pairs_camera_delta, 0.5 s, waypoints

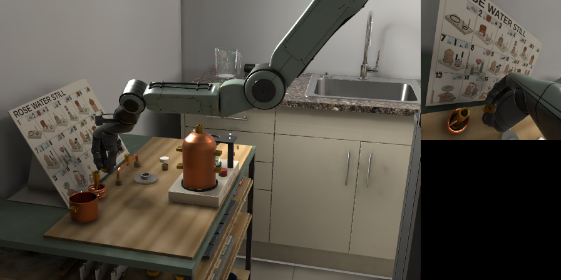R -300 75 1482, -7 95 29, -60 -27 75, 20, tips 20 37 148, 31 76 150, 8 77 150, -13 50 69. Base. Camera 1504, 1 -94 -33

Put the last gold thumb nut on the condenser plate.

position x=+68 y=-72 z=-10 rotation rx=+0.1 ry=-7.6 rz=-2.8 grip=-15 thumb thumb_x=+1 thumb_y=+15 thumb_z=-4 index index_x=-1 index_y=-6 index_z=-2 middle middle_x=+0 middle_y=-8 middle_z=-3 ring ring_x=+0 ring_y=+1 ring_z=-2 | base forward=+0 left=+0 turn_left=+0.0
